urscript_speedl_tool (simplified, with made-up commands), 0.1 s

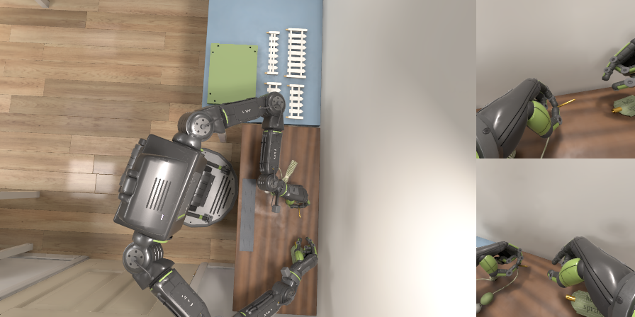R 266 1151 -204, 3 68 73, 98 -14 10, 4, tips 15 33 124, 16 61 125, 6 43 74, -10 40 66, -22 39 60. L 261 1197 -76, 22 83 -51, -97 19 -12, 0, tips 18 -38 105, 19 -51 107, 7 -45 63, -10 -43 56, -22 -42 50. Base. Camera 1263, 0 99 11, 100 0 0

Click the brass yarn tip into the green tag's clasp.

right: speedl(in_tool([-0.183, -0.032, -0.106, 0.13, -0.09, 0.11]), a=5)
right: rq_move(243)
right: set_thumb([0.000, 0.000, 0.000])
right: set_index([0.000, 0.000, 0.000])
right: set_middle([0.000, 0.000, 0.000])
right: set_ring([0.000, 0.000, 0.000])
right: set_little([0.000, 0.000, 0.000])
left: speedl(in_tool([0.064, 0.040, 0.089, -0.06, -0.69, -0.05]), a=5)
left: rq_move(255)
left: set_thumb([0.000, 0.000, 0.000])
left: set_index([0.000, 0.000, 0.000])
left: set_middle([0.000, 0.000, 0.000])
left: set_ring([0.000, 0.000, 0.000])
left: set_little([0.000, 0.000, 0.000])
set_base([0.000, 0.000, 0.00])
